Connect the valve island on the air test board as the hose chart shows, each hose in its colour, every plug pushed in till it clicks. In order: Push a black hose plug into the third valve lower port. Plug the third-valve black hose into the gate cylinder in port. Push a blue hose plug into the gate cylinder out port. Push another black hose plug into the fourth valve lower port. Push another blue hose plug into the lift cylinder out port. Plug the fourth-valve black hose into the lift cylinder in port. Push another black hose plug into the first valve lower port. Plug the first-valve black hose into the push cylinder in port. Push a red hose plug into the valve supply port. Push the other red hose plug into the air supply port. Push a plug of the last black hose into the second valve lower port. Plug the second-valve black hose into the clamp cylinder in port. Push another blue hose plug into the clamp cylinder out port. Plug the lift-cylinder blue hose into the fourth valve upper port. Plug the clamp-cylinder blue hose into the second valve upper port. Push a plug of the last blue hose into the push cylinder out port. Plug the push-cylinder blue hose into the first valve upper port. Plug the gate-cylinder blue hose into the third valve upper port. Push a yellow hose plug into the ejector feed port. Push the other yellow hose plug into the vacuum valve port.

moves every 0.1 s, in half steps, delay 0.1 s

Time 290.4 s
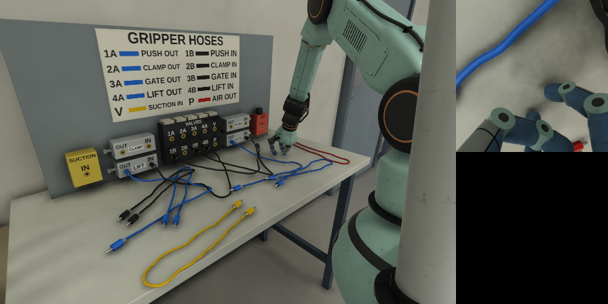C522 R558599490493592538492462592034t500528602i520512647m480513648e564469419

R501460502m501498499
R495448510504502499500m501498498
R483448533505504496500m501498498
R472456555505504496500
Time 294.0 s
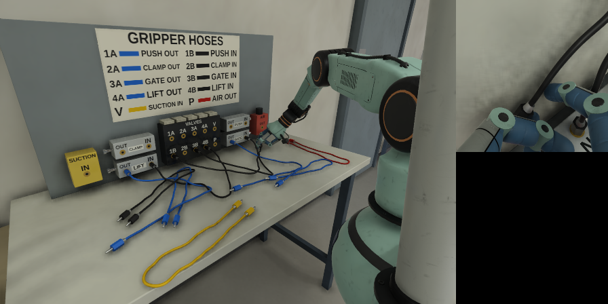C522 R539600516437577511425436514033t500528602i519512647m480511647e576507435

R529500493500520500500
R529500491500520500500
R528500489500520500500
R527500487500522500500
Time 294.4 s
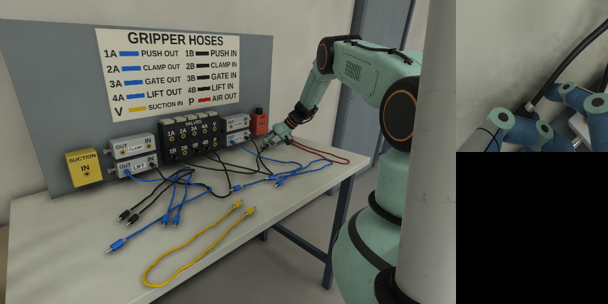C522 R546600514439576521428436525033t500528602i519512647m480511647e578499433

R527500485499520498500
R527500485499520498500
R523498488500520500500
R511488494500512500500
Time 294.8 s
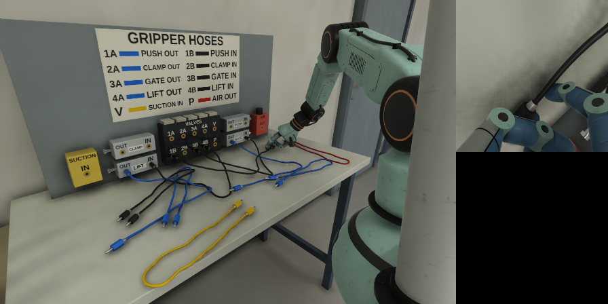C522 R552600511443577530432436536033t500528602i519512647m480511647e579491431

R497474503
R493460504
R496454501
R500468500
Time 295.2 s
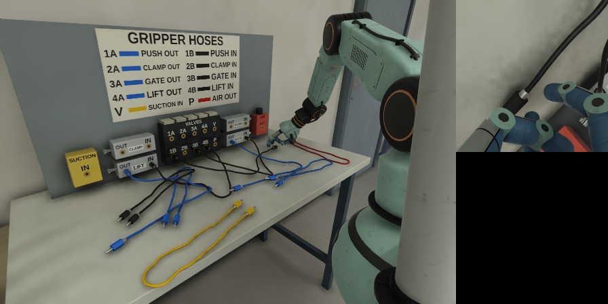C522 R553595511445577533434436540033t500528602i519512647m480511647e579486429

hold
hold
hold
R500488500495520510500
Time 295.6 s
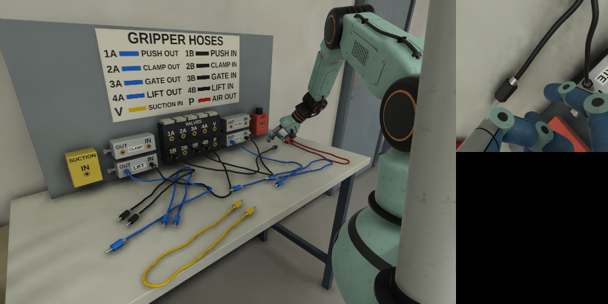C522 R553591511445577533434436540033t500528602i519512647m480511647e579483428

R498478501490544522500
R497482499488560529500
R497492499485572530500
R497494499483578531500
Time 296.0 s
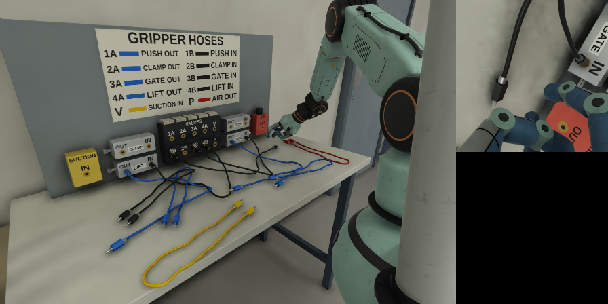C522 R553588511447570547464431563033t500528602i520512647m480511647e578479426

R497496499483578531500
R498496501482580529500
R496494501480578523500
R494494502477570507500
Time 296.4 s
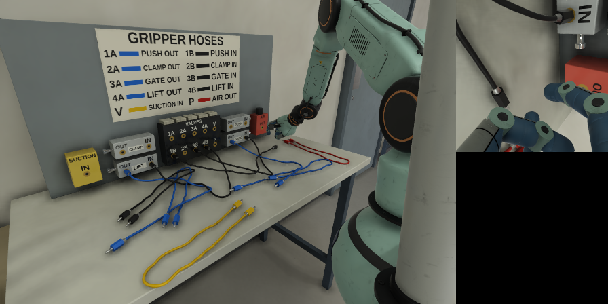C522 R553587512466568565523439576033t500528602i520512647m480511647e572473423

R495492504471556488500
R493492504465538469500
R492490507463522457500
R493480511465516457500
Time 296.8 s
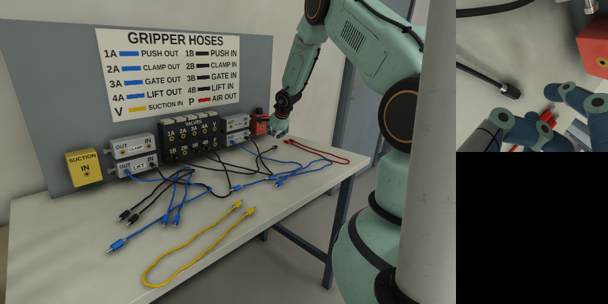C522 R552586511498584554544452576033t500528602i519512647m480511647e562469419

R494474513474514464500
R494482508485508480500
hold
R501498502
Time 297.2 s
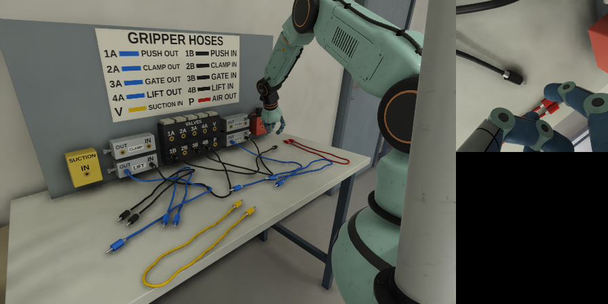C522 R552582512519590539541457580033t500528602i519512647m480511647e555474420

hold
R502504499500502500500
R504528494494512502500
R509552489489522506500
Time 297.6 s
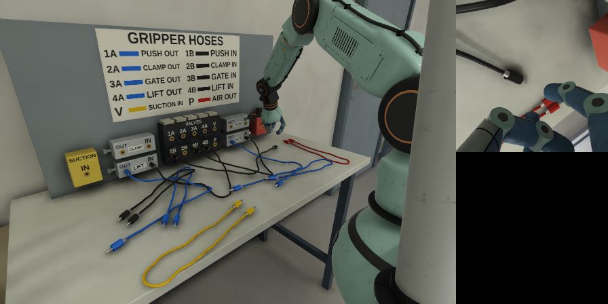C522 R552583512520590538543457580033t500528602i519512647m480511647e555474420

R510562491489526506500
R508560491491522505500
R504550494495512504500
R503536497
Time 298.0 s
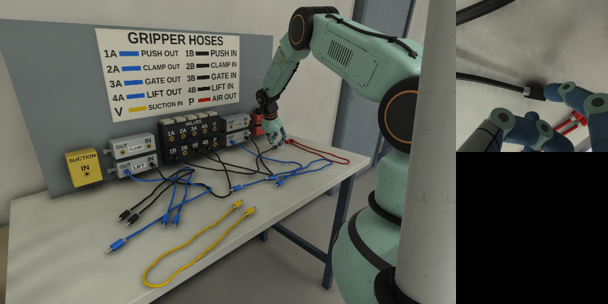C522 R554596509522594527558465574033t500528602i519512647m480511647e555484425

R501518497
R500504500500500500500
hold
hold
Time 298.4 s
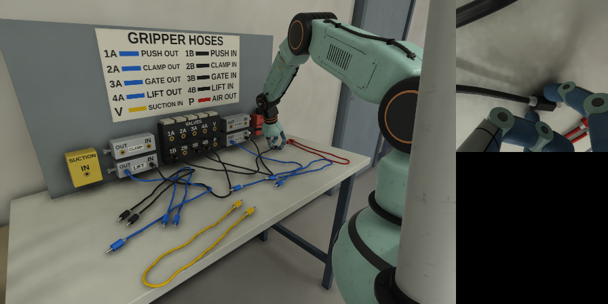C522 R554600509522594527558465574033t500528602i519512647m480511647e555487426

R496500501
R496498499
Rm501500500
hold
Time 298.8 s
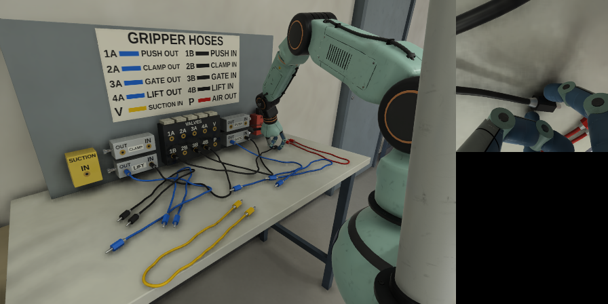C522 R554599509522594527558465574033t500528602i519512647m480511647e554487426

hold
Rm499500500
Ri493496500m506496501
R498500501i487492493m513492493
Ri487492493m513492493
Ri487492493m513493493
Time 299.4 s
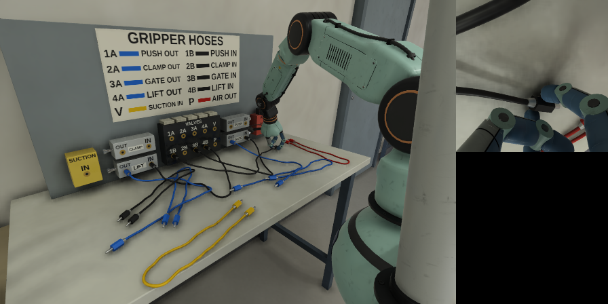C522 R554599509522594527558465574025t500528602i515508646m485508646e554487426

Ri486496492m514496492
Ri485498492m516498492
Rm515499492
Rt500500498
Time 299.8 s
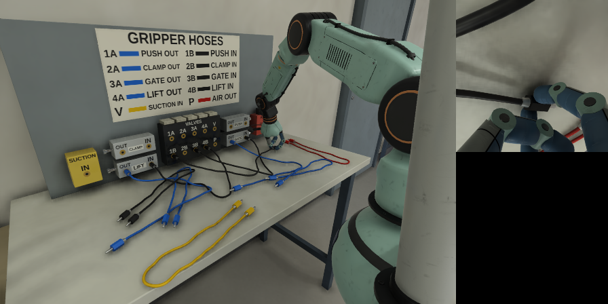C522 R554599509522594527558465574021t500528602i514503644m487504643e554487426

Rt500500497
Rm514499493
hold
hold
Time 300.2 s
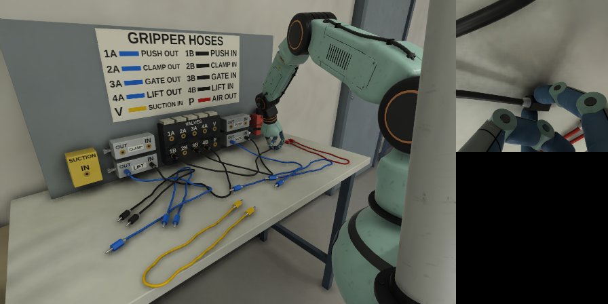C522 R554599509522594527558465574021t500528599i514503644m488504643e554487426

R500490500
R500478500
R502470499
R501466497499496498500
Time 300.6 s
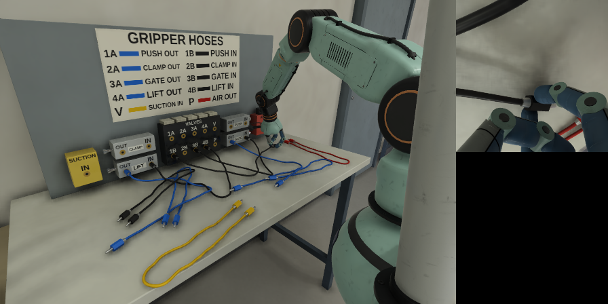C522 R553596509522594527558465574021t500528599i514503644m488504643e554485425

R501456489497478499500
R500446481496460501500
R503442476496452501500
R500448475499454496500
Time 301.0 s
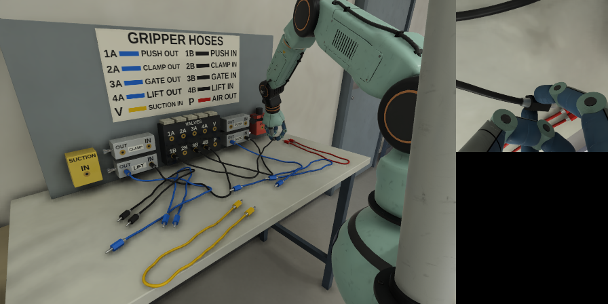C522 R553586506516594529542467585021t500528599i514503644m488504643e556476421

R499470484501472496500
R498490494
hold
hold
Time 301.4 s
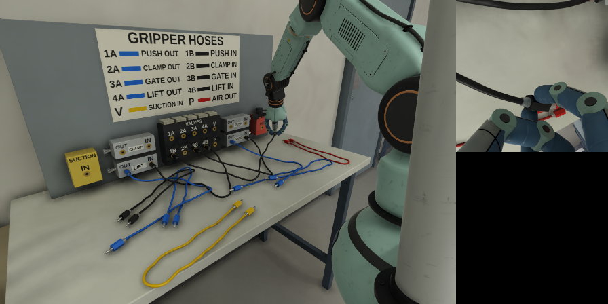C522 R553580503512594532526466590021t500528599i514504644m488504643e558468416

hold
hold
hold
hold
R487484500
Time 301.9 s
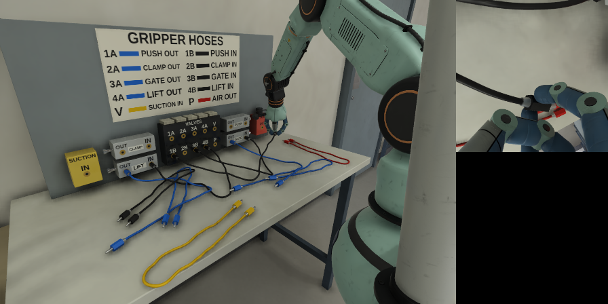C522 R553580504512594532526466590021t500528599i514504644m488504643e558468417

R472470499503500501500
R465474497516494511500
R467484496533488523500
R477488495543486530500
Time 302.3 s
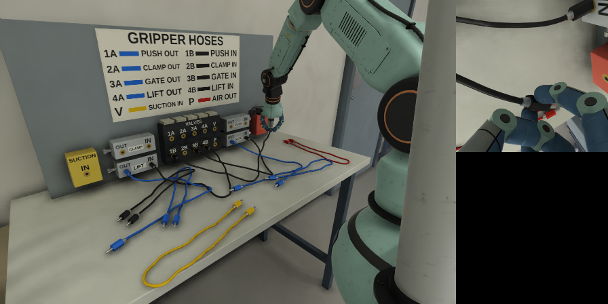C522 R547576504506591540525460588021t500528599i514504644m488504643e557464414

R484494495547486533500
R484496495542482532500
R479496494535478529500
R478496497518470524500
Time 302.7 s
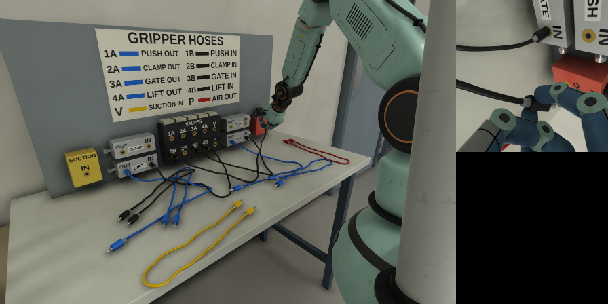C522 R542574504480572566527439575021t500528599i514504644m488504643e560459410

R481496500502464514500
R484498501494460508500
R485498501491460505500
R486498502489460497500
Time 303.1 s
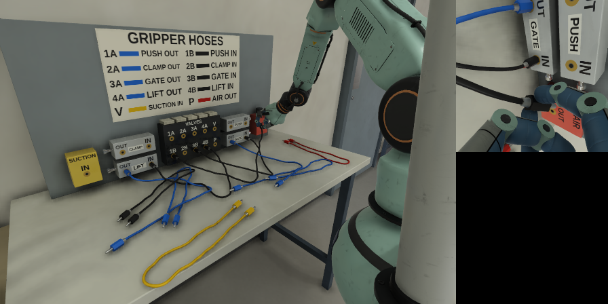C522 R537572504457568560513439578021t500528599i514504644m488504643e565461413

R487500504486460490500
R487500504486460483500
R487500504487462475500
R485500505489464466500
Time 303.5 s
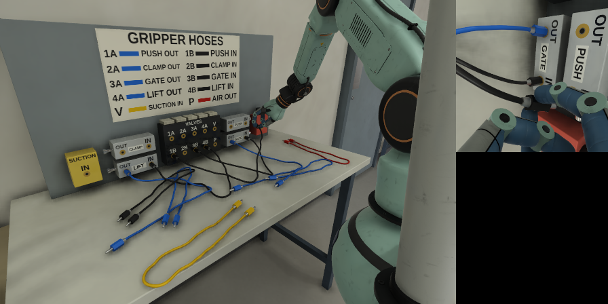C522 R534572504448577538484447583021t500528599i514504644m488504642e568464416

R483500506491468459500
R482502508495472451500
R480502511498476450500
R475504514502484461500
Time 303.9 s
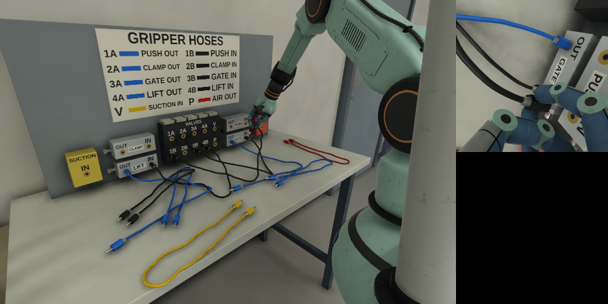C522 R530572506468592523450463578021t500528599i514504644m488504642e562468418

R473508519502490474500
R481506513502496487500
hold
R500500500
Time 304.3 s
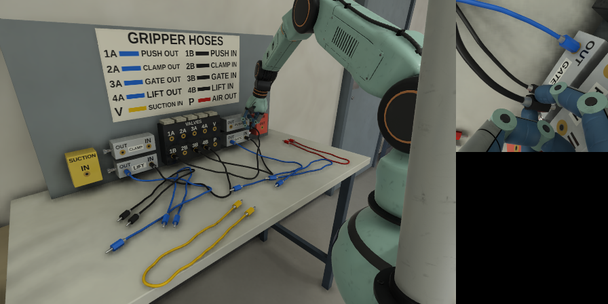C522 R526574509482596523440471575021t500528599i514504644m488504642e555474420

hold
hold
hold
hold
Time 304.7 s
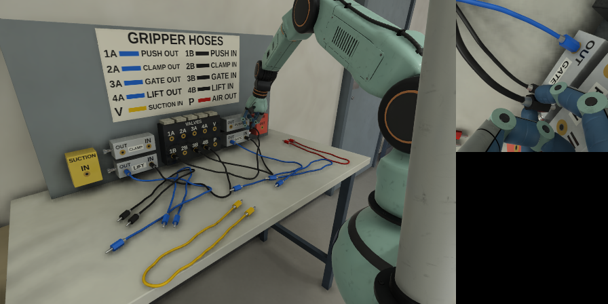C522 R526574509482596523440471575021t500528599i514504644m488504642e555474420

hold
hold
hold
hold
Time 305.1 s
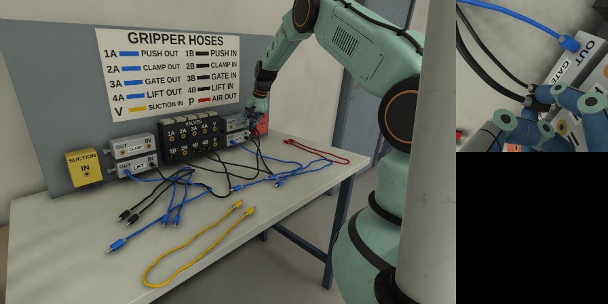C522 R526574509482596523440471575021t500528599i514504644m488504642e555474420

hold
R498506494
R497510490
R498506492
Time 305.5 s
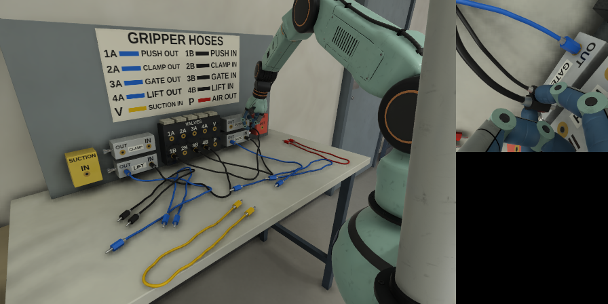C522 R526575508482596523440471575021t500528599i514504644m488504642e555474419

R499502498
hold
hold
hold
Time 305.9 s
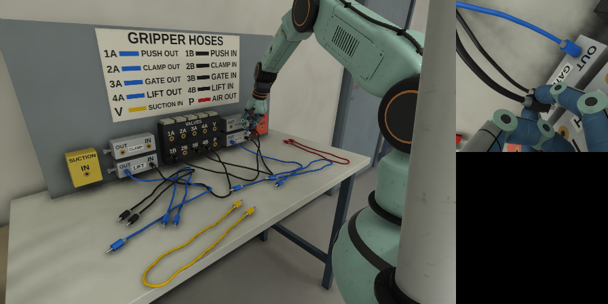C522 R526575508482596523440471575021t500528599i514504644m488504642e555473419

hold
hold
hold
hold
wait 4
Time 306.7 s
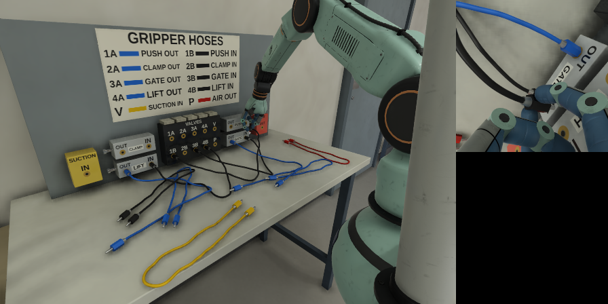C522 R526575508482596523440471575021t500528599i514504644m489504642e555473419

R504488511
R507476523
R507476529
R505482528
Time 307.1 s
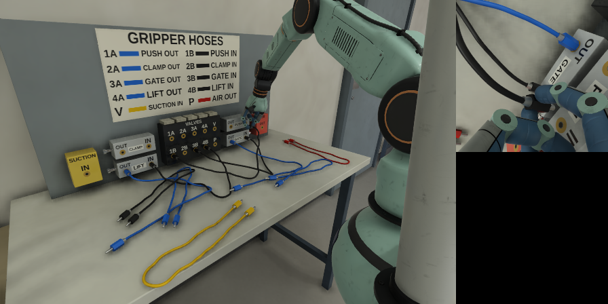C522 R526572510482596523440471575021t500528599i514504644m489504642e555474420

R501490516
R502496506
hold
R500500500
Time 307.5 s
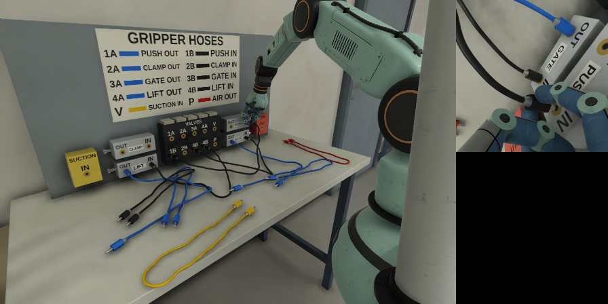C522 R527570514482596523440471575021t500528599i514504644m489504642e556477421

hold
hold
hold
hold
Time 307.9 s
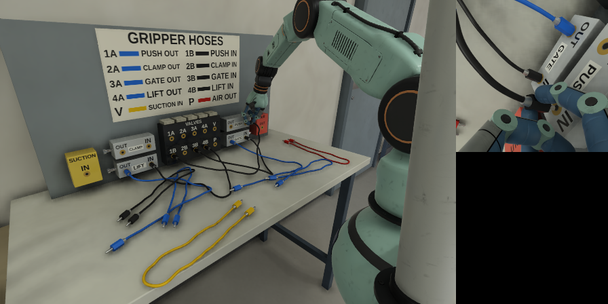C522 R527570514482596523440471575020t500528599i514504644m489504642e556476421

hold
hold
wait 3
R497504505
R496506508
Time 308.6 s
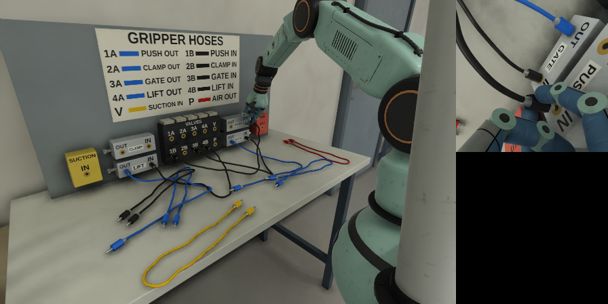C522 R527570514482596523440471575021t500528599i514504644m489504642e556476421

R498506507
R499502504
R499502504
R499502504
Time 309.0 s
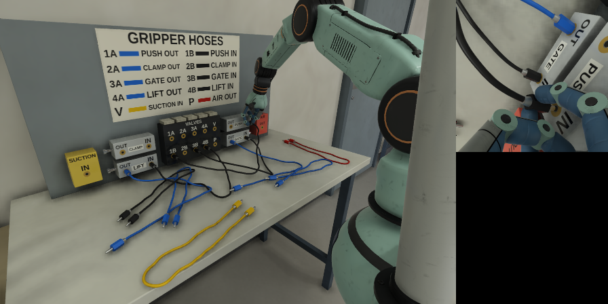C522 R527571515482596523440471575020t500528599i514504644m489503642e556479422

R499504504
R499504504
R499502504
R499502504
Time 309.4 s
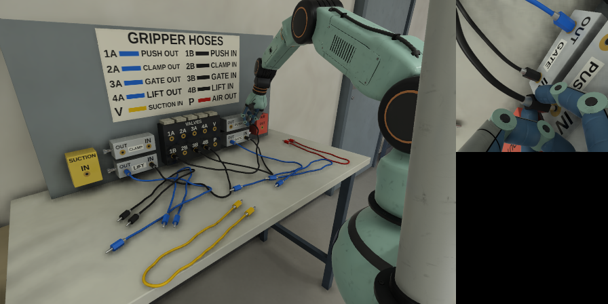C522 R527572516482596523440471575021t500528599i514504644m489503642e556480423

R500500500
hold
hold
hold
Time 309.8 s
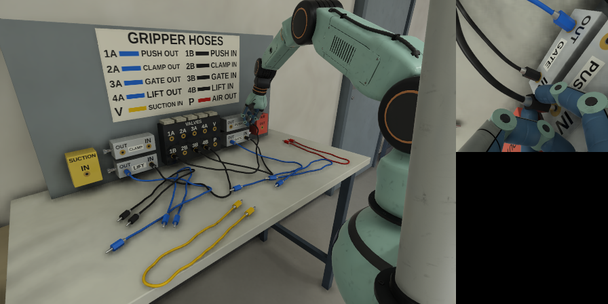C522 R527572516482596523440471575020t500528599i515504644m489503642e556480423

hold
hold
hold
R499502503504498505500
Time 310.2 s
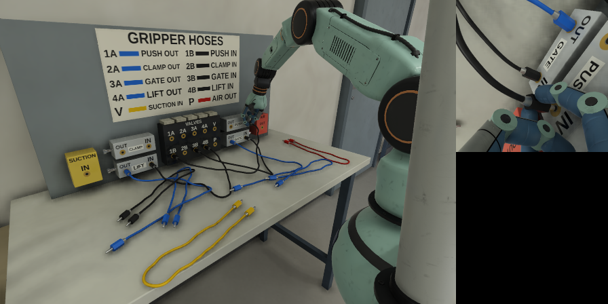C522 R526572516482596523440471575020t500528599i514504644m489503642e556480423

R497504503509498510500
R499504503515498514500
R501506502518498515500
R501504504514500510500
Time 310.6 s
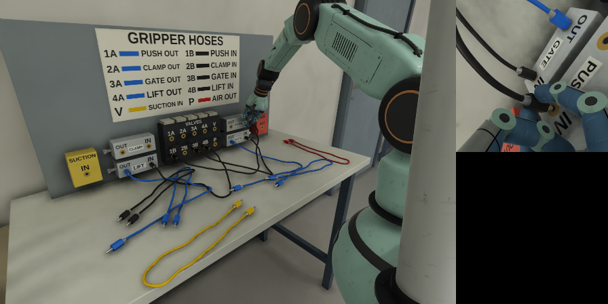C522 R526572517476593529441463572020t500528599i515503644m489501641e557477422

hold
hold
R499502503
hold
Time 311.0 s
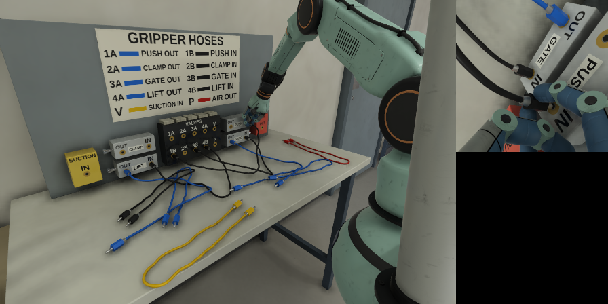C522 R527573517472590534443456569020t500528599i515502643m489501641e558475421

hold
hold
hold
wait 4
R501500502
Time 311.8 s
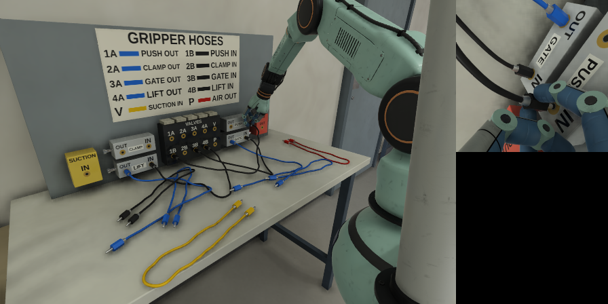C522 R527573517472590534443456569020t500528599i515502643m489501641e558475421

R503500501
R499500504
R494500508
R491500511
